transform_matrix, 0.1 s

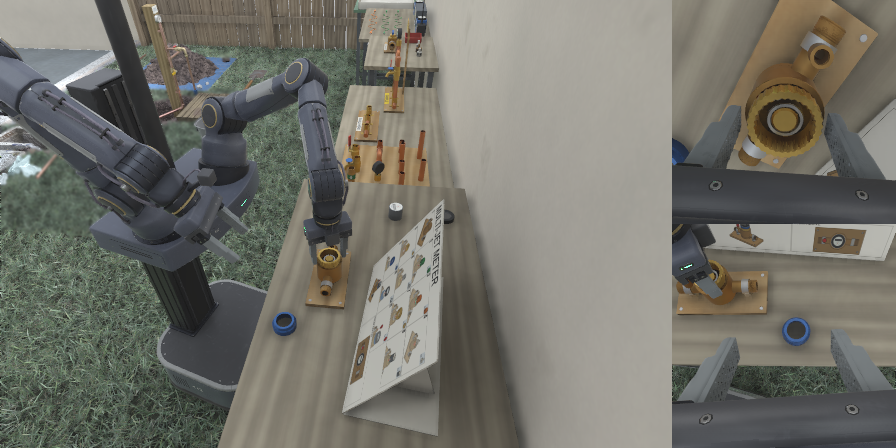R 395 -256 1116, 58 21 -79, 33 -94 0, 74. L 517 -66 941, 0 1 -100, 76 65 0, 68. Base. Camera 811 -722 1673, -29 70 -66, 93 37 -1
right matrix: 0.740 0.335 0.583 0.395 0.263 -0.942 0.207 -0.256 0.619 0.001 -0.785 1.116; gripper: 0.074
left matrix: -0.648 0.762 -0.004 0.517 0.762 0.648 0.006 -0.066 0.007 0.001 -1.000 0.941; gripper: 0.068
base: 0.000 0.000 0.000

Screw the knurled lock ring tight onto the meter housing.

right matrix: 0.740 0.335 0.584 0.395 0.264 -0.942 0.206 -0.256 0.619 0.002 -0.785 1.116
left matrix: -0.923 0.385 -0.008 0.517 0.385 0.923 0.004 -0.066 0.008 0.001 -1.000 0.941
